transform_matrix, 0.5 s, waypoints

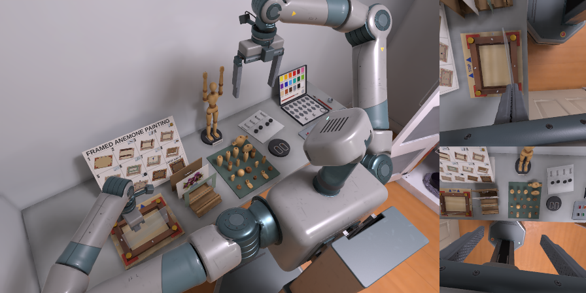R 441 -19 601, 0 0 -100, 0 -100 0, 128. L 347 482 203, 0 0 -100, -98 -21 0, 1. Base. Camera -124 437 1132, 56 -33 -76, -47 -88 5
right matrix: 1.000 0.000 -0.003 0.441 0.000 -1.000 -0.004 -0.019 -0.003 0.004 -1.000 0.601; gripper: 0.128
left matrix: 0.209 -0.978 -0.002 0.347 -0.978 -0.209 -0.005 0.482 0.004 0.003 -1.000 0.203; gripper: 0.001
base: 0.000 0.000 0.000

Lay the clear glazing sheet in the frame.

right matrix: 1.000 0.000 -0.003 0.442 0.000 -1.000 -0.001 -0.023 -0.003 0.001 -1.000 0.600
left matrix: 0.209 -0.978 -0.002 0.347 -0.978 -0.209 -0.003 0.479 0.003 0.003 -1.000 0.204; gripper: 0.000
base: -0.003 0.023 0.000
